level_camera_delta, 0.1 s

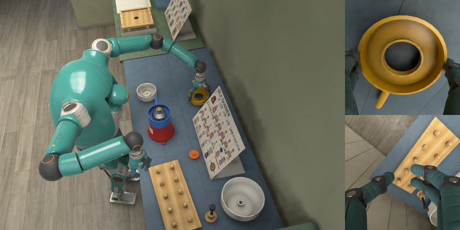R -181 1148 620, -1 100 1, 57 0 82, 24, tips 0 -21 145, 12 20 146, -12 20 146. L 115 1427 1317, -1 100 0, -84 0 -54, 122, tips 0 70 146, 12 -69 147, -12 -69 147. Base. Camera 1470, -3 78 63, 100 4 0

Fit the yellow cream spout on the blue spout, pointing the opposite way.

R500500500500500500501t500500500i500500500m500500500 L501470500500485499485t500479504i500515504m500516503 B500500500
